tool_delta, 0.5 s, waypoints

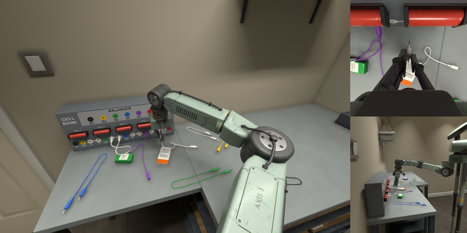R -68 456 539, -5 98 19, 97 0 26, 10. Base. Camera 519, 0 53 85, 100 0 0

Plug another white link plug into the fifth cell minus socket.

R509499507500500500490 B500500500
